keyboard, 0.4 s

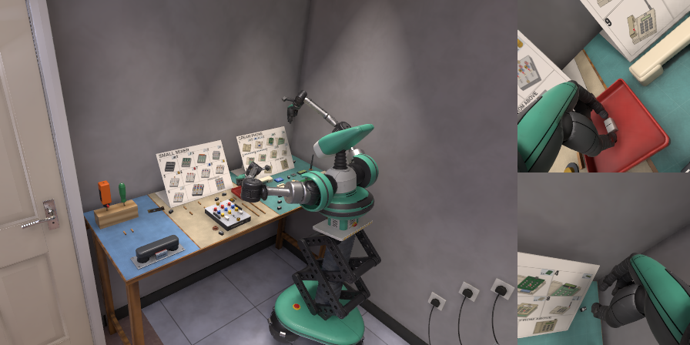R 266 720 2208, -2 100 0, -21 -1 98, 11, tips 15 29 125, 15 65 126, 6 43 74, -10 40 66, -22 39 59. L 3 1038 1802, 0 100 0, 57 0 -82, 15, tips 15 -26 125, 15 -66 126, 7 -45 62, -10 -42 56, -22 -41 51. Base. Camera 1065, 4 45 89, 100 -8 0

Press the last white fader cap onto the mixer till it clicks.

L> r11 e26 z2 thumb 0 -2 0 index 0 -1 0 middle 0 1 7 ring 0 2 6 little 0 1 6
